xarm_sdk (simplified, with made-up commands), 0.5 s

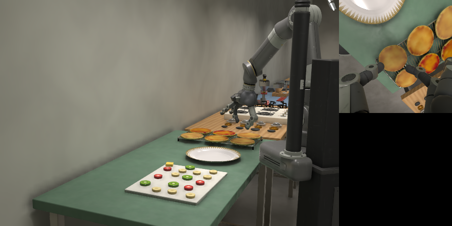R 518 57 127, 19 5 -98, 95 25 20, 54, tips 0 -42 170, 30 124 158, 0 36 168, -30 124 158. Base. Camera -1219 970 510, 94 -29 -17, -29 -96 1
arm.set_servo_cartesian([518.0, 56.5, 127.0, 168.4, -0.1, 104.7])
arm.set_gripper_position(300)
arm.move_thumb(0.0, -41.5, 170.1)
arm.move_index(30.3, 123.8, 157.8)
arm.move_middle(0.0, 35.5, 168.1)
arm.move_ring(-30.3, 123.8, 157.8)
base.move(0.0, 0.0, 0.0)

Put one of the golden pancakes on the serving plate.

arm.set_servo_cartesian([511.8, 60.3, 106.6, 165.1, 0.1, 84.1])
arm.set_gripper_position(332)
arm.move_thumb(0.0, -42.3, 167.0)
arm.move_index(30.3, 124.8, 156.8)
arm.move_middle(0.0, 40.2, 169.2)
arm.move_ring(-30.3, 124.8, 156.8)
